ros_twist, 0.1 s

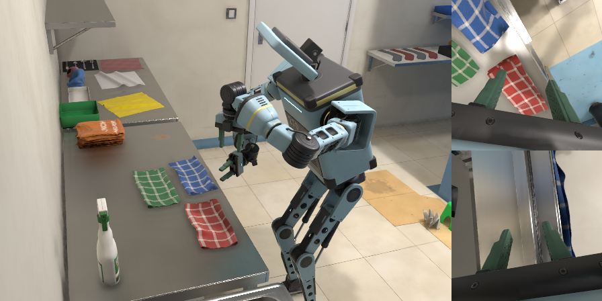R 422 -83 849, 85 50 -17, 14 9 99, 46. L 489 194 1136, 1 0 -100, -71 70 -1, 60. Base. Camera 989 1585 1887, -29 -84 -46, -95 31 3

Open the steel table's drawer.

right_twist: {linear: {x: 0.034, y: 0.103, z: -0.031}, angular: {x: 0.23, y: -0.35, z: 0.15}}
right_gripper: {position: 0.046}
left_twist: {linear: {x: 0.000, y: 0.000, z: 0.000}, angular: {x: 0.00, y: 0.00, z: 0.00}}
left_gripper: {position: 0.060}
cmd_vel: {linear: {x: 0.000, y: 0.000}, angular: {z: 0.00}}
